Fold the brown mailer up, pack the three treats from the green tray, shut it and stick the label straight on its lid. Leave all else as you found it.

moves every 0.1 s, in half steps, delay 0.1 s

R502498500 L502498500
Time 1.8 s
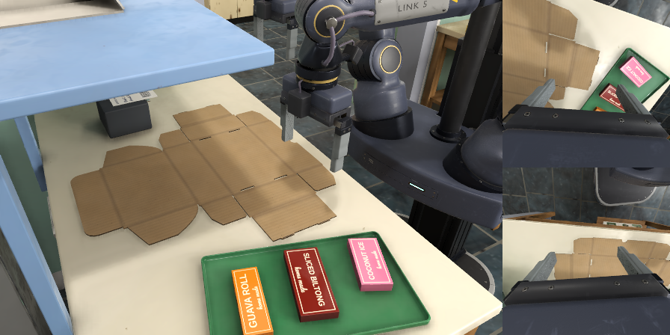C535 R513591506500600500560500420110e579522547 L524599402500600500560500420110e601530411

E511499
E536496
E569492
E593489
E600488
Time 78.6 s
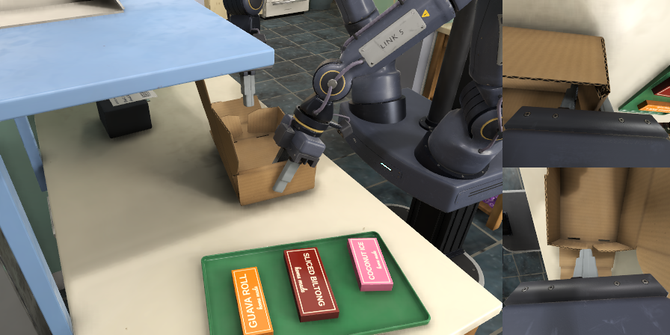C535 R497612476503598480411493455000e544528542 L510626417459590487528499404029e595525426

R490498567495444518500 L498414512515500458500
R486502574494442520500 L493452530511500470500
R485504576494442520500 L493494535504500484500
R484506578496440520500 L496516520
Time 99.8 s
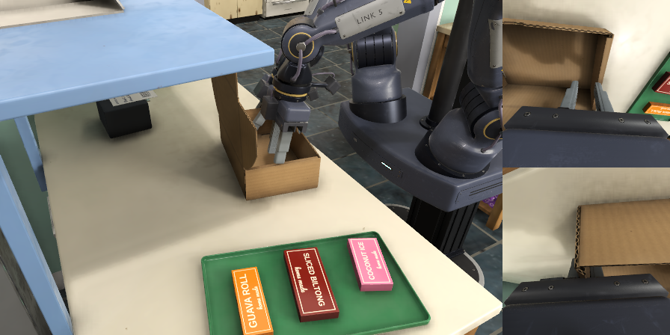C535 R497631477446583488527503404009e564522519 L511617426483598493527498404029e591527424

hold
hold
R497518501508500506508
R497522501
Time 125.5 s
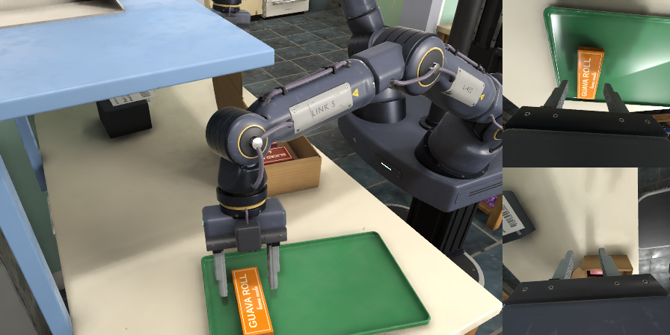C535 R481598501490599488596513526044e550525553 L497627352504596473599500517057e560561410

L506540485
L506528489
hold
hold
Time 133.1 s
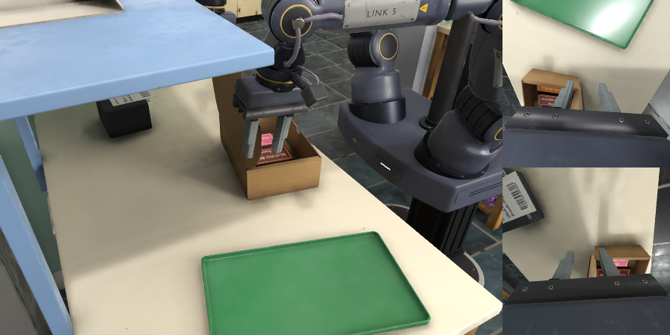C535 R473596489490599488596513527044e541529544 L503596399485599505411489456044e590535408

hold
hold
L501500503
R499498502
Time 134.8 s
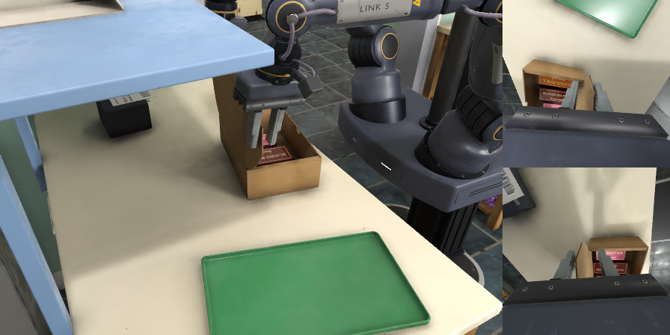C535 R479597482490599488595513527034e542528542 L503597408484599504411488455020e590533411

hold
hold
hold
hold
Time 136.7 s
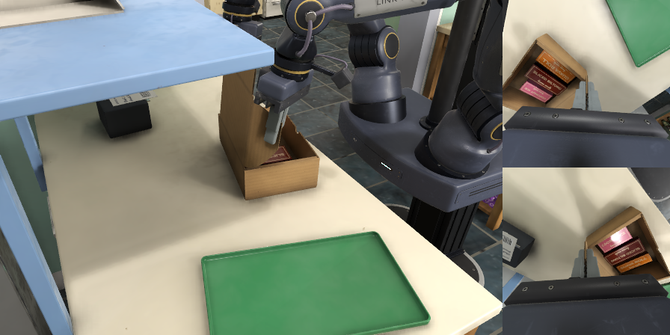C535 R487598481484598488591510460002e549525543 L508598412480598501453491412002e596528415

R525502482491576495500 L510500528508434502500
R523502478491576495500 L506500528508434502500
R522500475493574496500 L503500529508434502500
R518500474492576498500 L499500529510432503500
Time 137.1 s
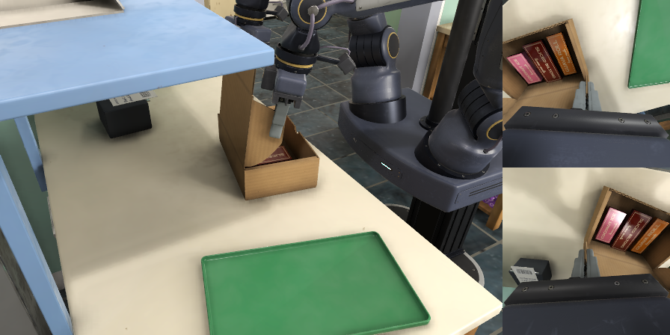C535 R492598477481598491558504419002e553523541 L509599418479598497498496400002e598526419

R518502474491572500500 L499502527508436506500
R519510485489546512500 L508508520502460517500
R523518499488516527500 L519516512495484531500
R526524507489502537500 L523522508489496537500
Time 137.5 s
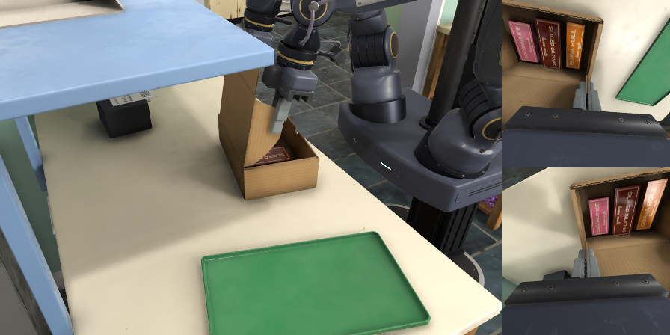C535 R495600473472596493521499402002e556522537 L510600422473596492534501406002e600524423

R523524508489500537500 L522524505489500537500
R519526508489500537500 L520526504488500536500
R519526508490500536500 L520524504489500535500
R517526507490500531500 L516524504490500533500
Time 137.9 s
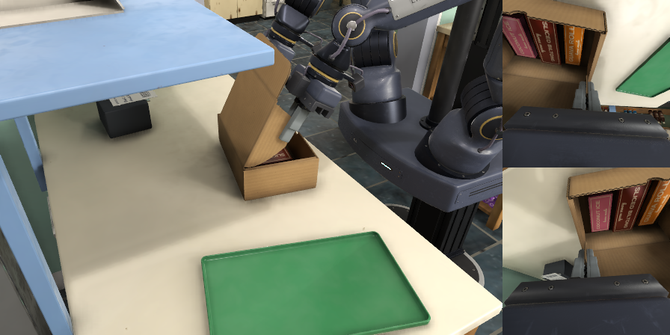C535 R499605474447584486522497402002e564519543 L514605423448584484533503406002e613521424

R513522505492502528500 L512520504492498528500
R512520504492502523512 L509516505494498524500e503492529
R510512503495500513500 L507510504e500494525
Le500498513
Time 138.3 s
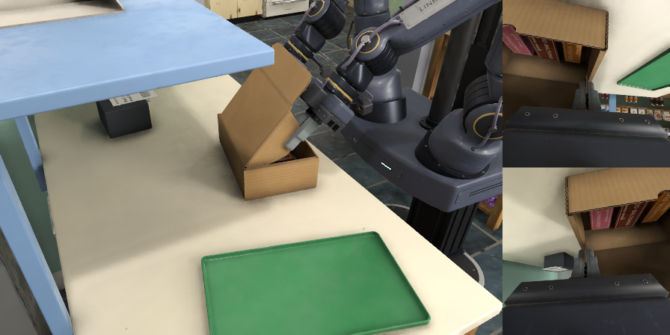C535 R501609475432571481522496403002e568518541 L516609424432571480532505405002e617519427

L502500501500500500500
R500500500
hold
R504494502
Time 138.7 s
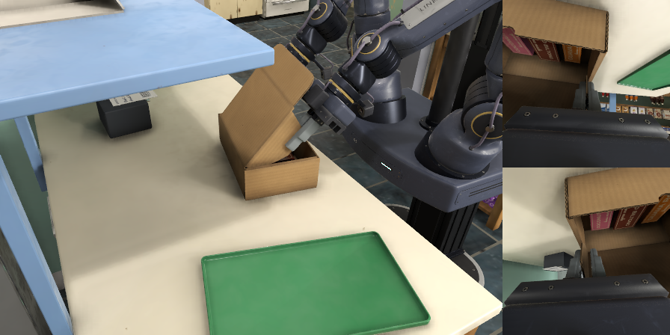C535 R502609475432571481523496403014e568518541 L516609424432571480532505405002e617519429

R523476508
R544454512
R557442516
R553444519497500496520
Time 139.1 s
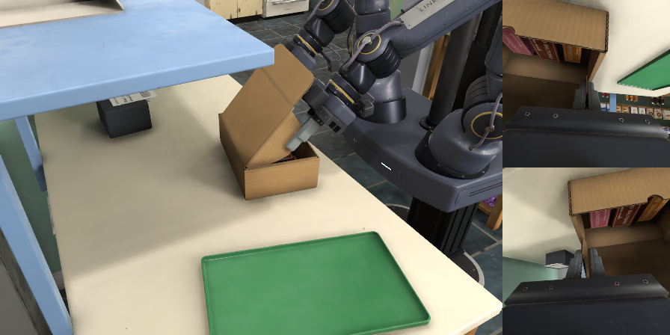C535 R507603477432571481523495403014e570518547 L516609424432571481532505405002e617519429

R532464526483500477500
R509482534467502456500
R497492541456502445500
R496492538455500445500
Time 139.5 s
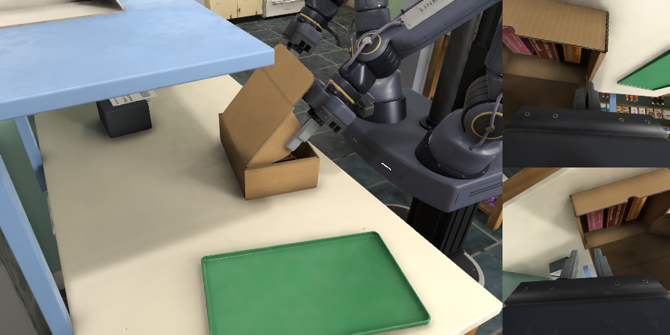C535 R512597482447579470519477405034e573521564 L516609424432571481532505405002e617519429

R494488537453500444500
R496482534455500445500e505510530
R495476527454500442500e495502506
R496468516452498441500
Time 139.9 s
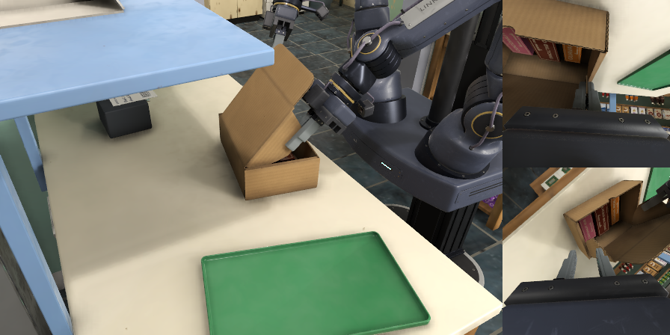C535 R511595490479580444502443418034e577525575 L516609424432571481532505405002e617519429

R491458504452500441500
R488448496453500444500
R488444489453500444500
R488448485451500443500
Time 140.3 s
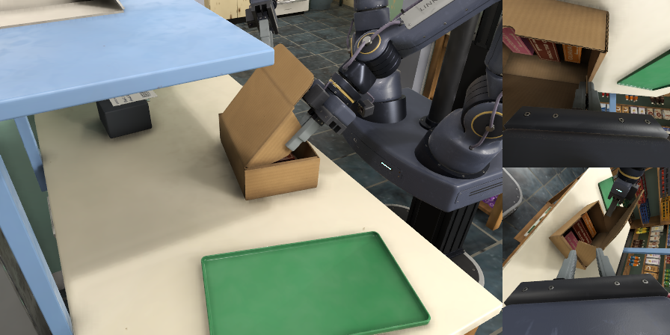C535 R508586491508560420475424440034e573521563 L516609424432571480532505405002e617519429

R492460480452500441500
R499476477452500441500
R507494470452500441500
R510510467454500442500
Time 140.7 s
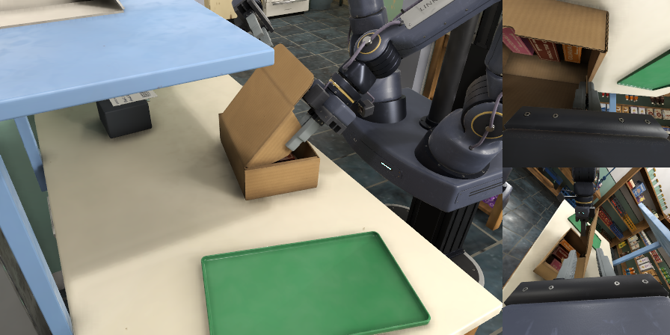C535 R507579487525523406443425466034e559521543 L516609424432571481532505405002e617519429

R510512476469498461500
hold
R505498498497500496500
hold
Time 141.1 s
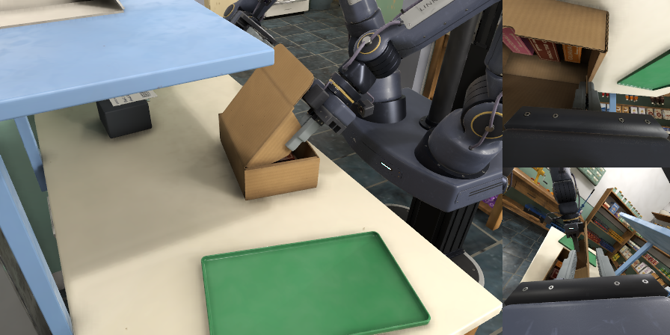C535 R508581483528500404428434479034e547526536 L516609424432571481532505405002e617519429

R503500499
hold
hold
R503500499
R503502499
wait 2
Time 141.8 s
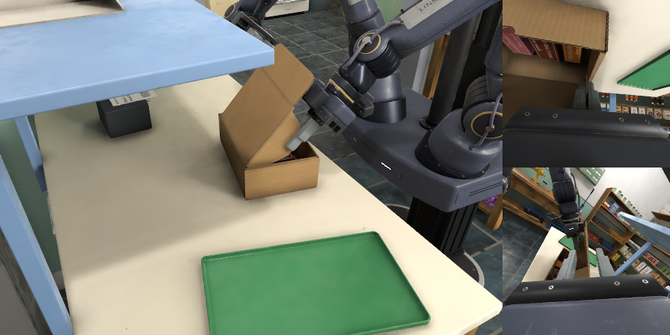C535 R508581483528500404427435479034e547526536 L516609424432571481532505405002e617519429

hold
R509498478
R513498455500502500500
R517498441
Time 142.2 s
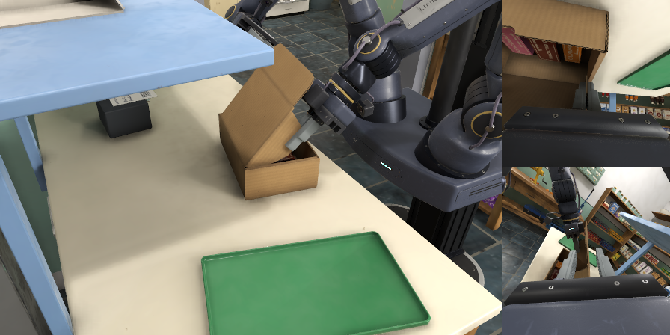C535 R509581480528500404427435479034e547526536 L516609424432571480532505405002e617519429

R514498447501502498500
R508498468501502498500
R504498488
hold
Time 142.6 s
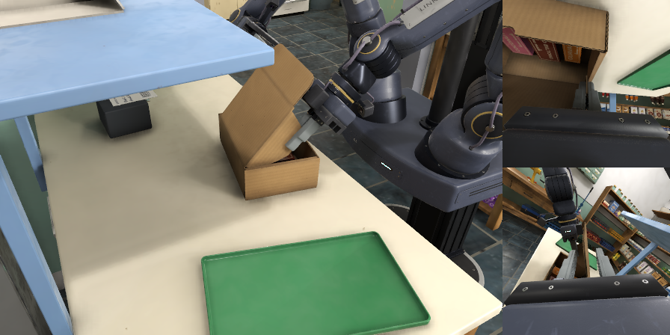C535 R510581472527500404426436480034e549525533 L516609424432571481532505405002e617519429

R502498501500500500466
hold
hold
hold
hold
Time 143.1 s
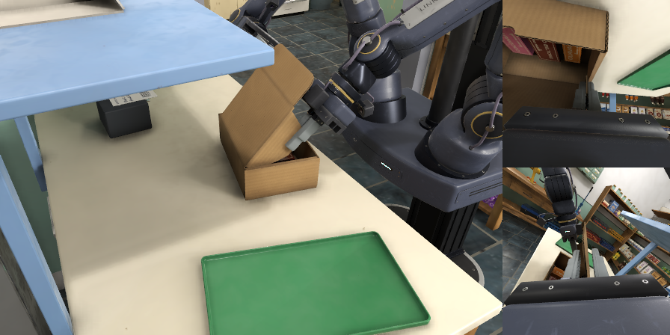C535 R510581472527500404426436480013e549525533 L516609424432571481532505405002e617519429

hold
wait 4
R502496501
hold
hold
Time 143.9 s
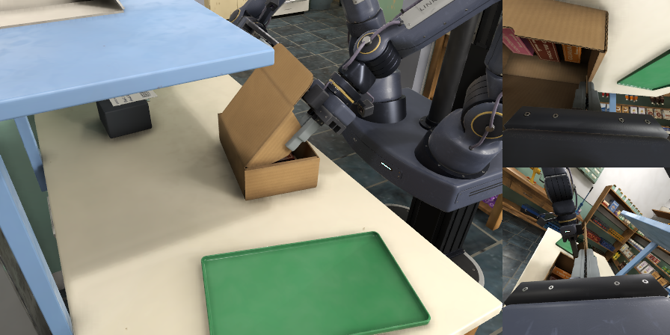C535 R510581472527500404426436479002e549525533 L516609424432571480532505405002e617519429

hold
L502500501500500500512
hold
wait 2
L504494502
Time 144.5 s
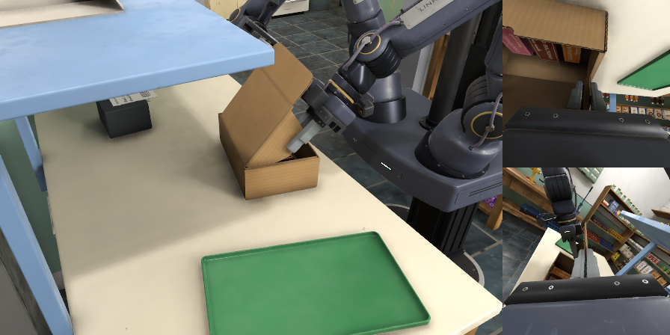C535 R510581472526500403426436480002e549525534 L516610424432571481532505405015e617519429

L520474506
L539454511
L551444515
R504502500499500506500 L552442518496502498540
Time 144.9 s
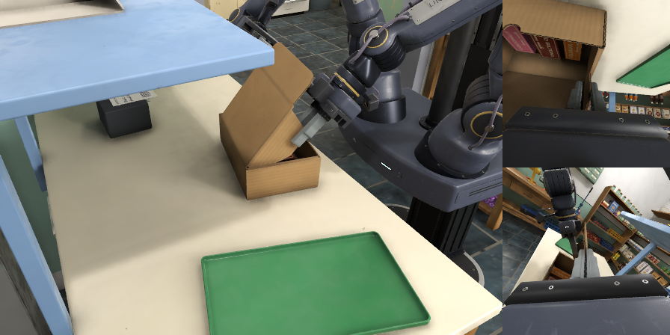C535 R510581472527500404426436480002e549525534 L520605425432571480532505405015e623519426

R508510502493502530500 L550438526484522492540
R514518503485502555500 L546436533472542485540
R518526505481502571500 L545436535465554481540
R518528505482502574500 L542440536463554480540
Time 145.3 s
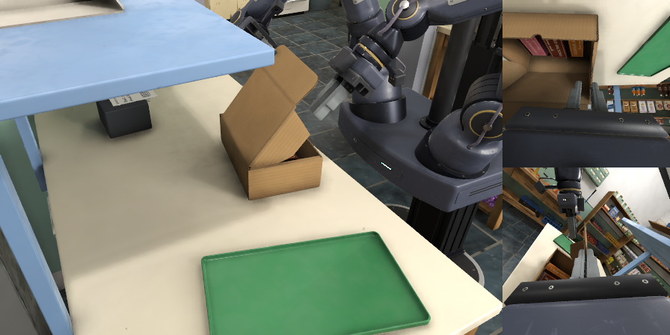C535 R512582472527499404440422483002e549525534 L530593430433572483518494402024e639522419

R518532505481502576500e490506493 L536448539461556480532
R517532507481502576500e486508488 L523462546461556480500
R513536505480500577500 L503484556461558480500
R513538505481500576500 L482504565461556480500
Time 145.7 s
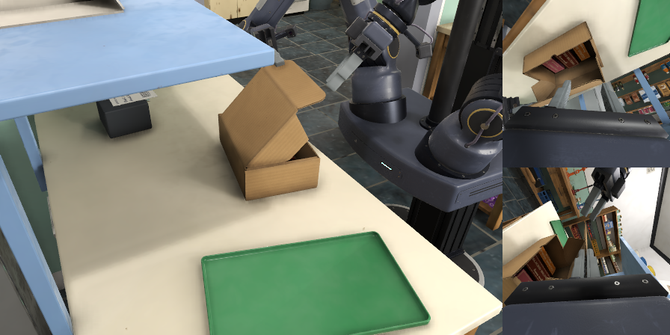C535 R516589473527500404486401496002e547526533 L537583438438577488478468408057e644525415

R512540504481500576500 L470520570461556480500
R510540503481500576500e474518484 L467524571463554480500
R505540503481500576500e472520481 L467524571462556482500
R504540502481500576500e469522482 L466524570464554483500
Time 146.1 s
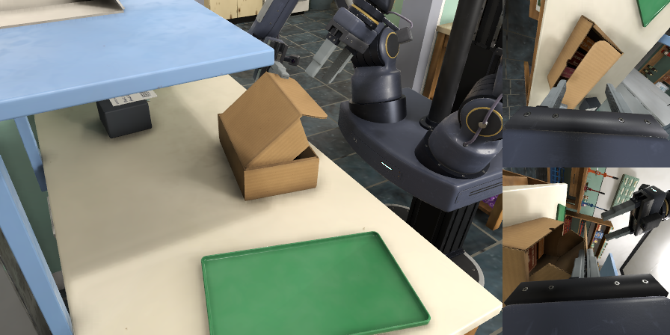C535 R518597473527500404537408510002e541529531 L531585451445583490440452435071e632520423

R502542501481502576500e468524483 L465528563466550482500
R500538500482502569500e472524485 L466534552472542485500
R500524500489500546500 L464546533482526491500
R502508501496500520532 L464554517
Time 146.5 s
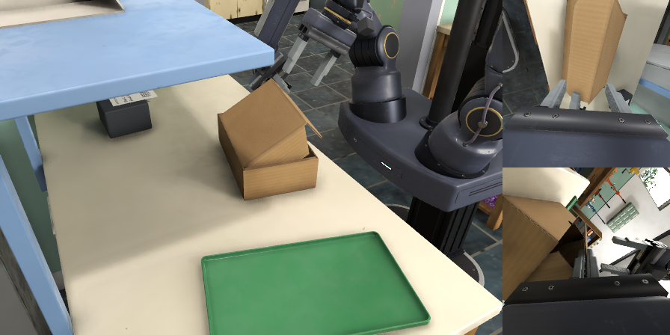C535 R518605474526500404577439521002e535534527 L524591464452587487418450472071e618518434

R508496502 L473544504
R514490503 L484528501
R519488503 L494510499
R519490503
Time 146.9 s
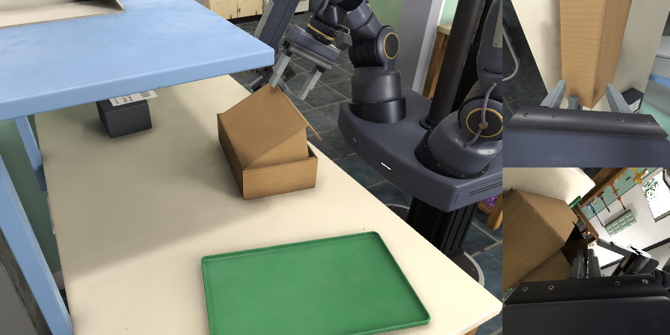C535 R519605474526500403582447522013e535534527 L518600466453587487416451477071e609518440

R512494502
R504496505
R496498525
R489498546
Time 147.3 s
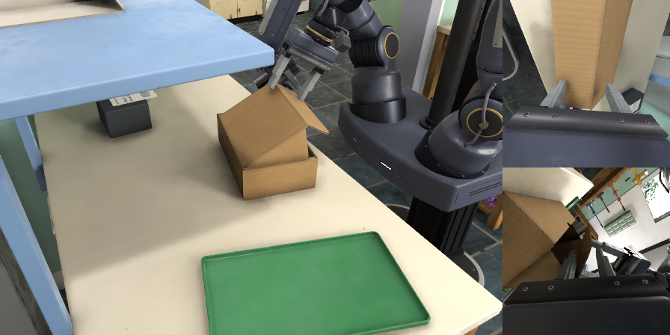C535 R521604475526500404582447522034e537532529 L518601466453587487416451477071e609518440

R485498558
R483500554500500504540e490504540
R465504536508496527540
R444508516515492553540
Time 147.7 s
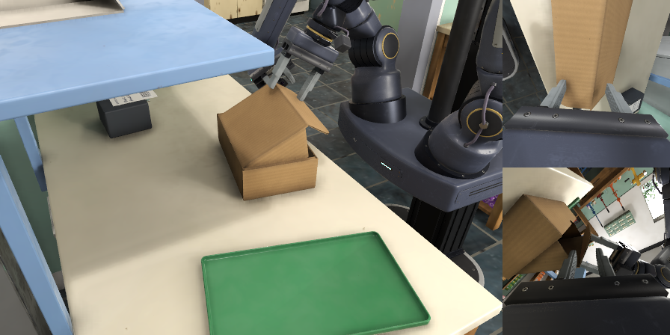C535 R518604485526501403582447522034e535533535 L518601466453587487416451477071e609518440

R433510503519488567540
R430512500521488568538
R440516480518492557500
R454522458512496542500
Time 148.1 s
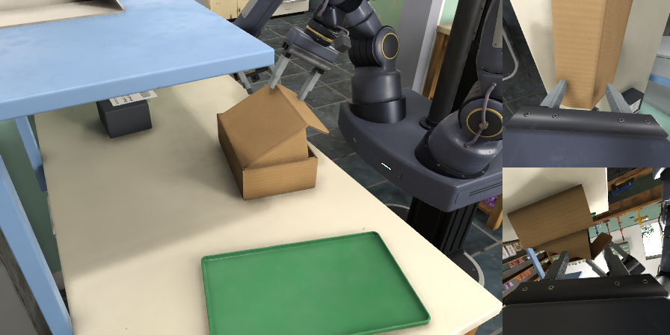C535 R505607487528524407595482524071e537531536 L518601466453587487416451477071e609518440

R473532448506498523500
R487538455e479518462
R499536472
R501526489
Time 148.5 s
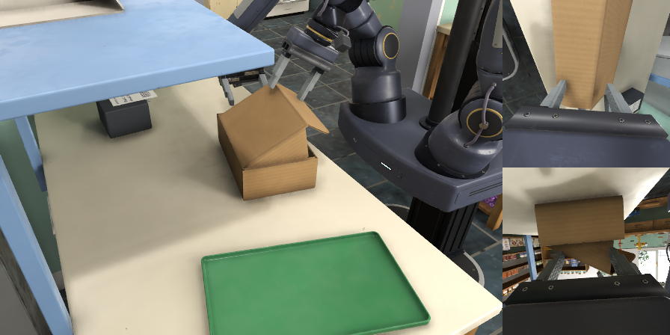C535 R498613478525534409596500526080e535534530 L518601466453587487416451477071e609518440

R503514499
hold
hold
hold
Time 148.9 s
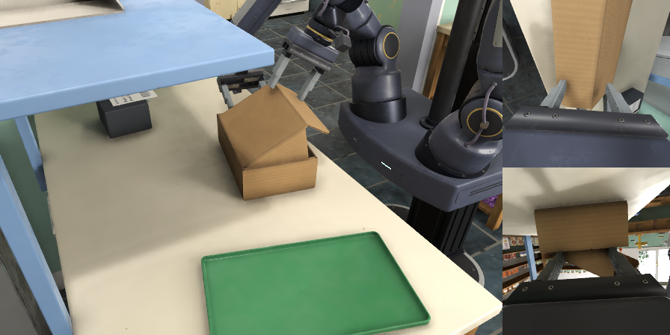C535 R498615477525532409597500526080e533535528 L518601466452587487416451477070e609518440

L491508495
L480518492
L470522489
L467520490
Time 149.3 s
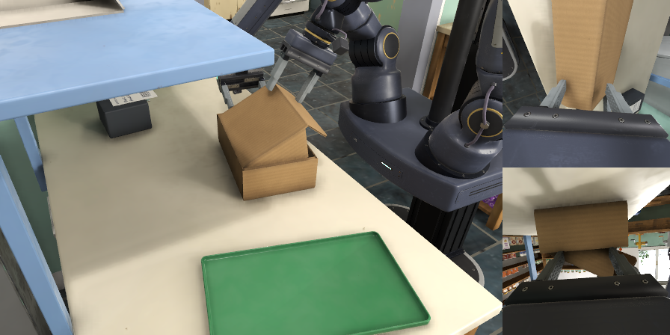C535 R498615477525532409597500526080e533535528 L516603466453587487416451477071e607519441

L465516489
L467512490
L478506491
hold
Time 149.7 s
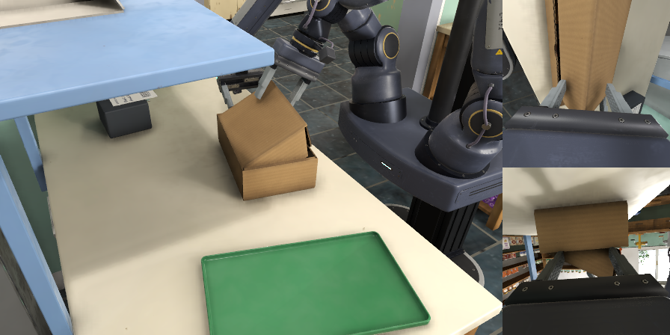C535 R498615477525532409597500526080e533535528 L510606464453587487416451477071e601520442

hold
L499500497
L499504497500500500500
L499518497505500482500
L499532497509500462500
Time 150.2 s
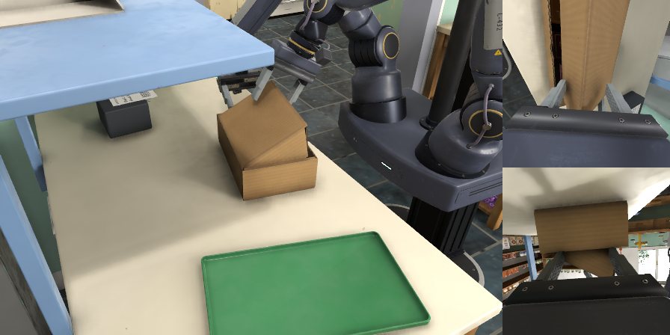C535 R498615477525532409597500526080e533535528 L509607463453587487416452477071e600520442

L501534498512500456500
L504526500511502461500e443524497
L511520501511502463500
L511520501511500463500
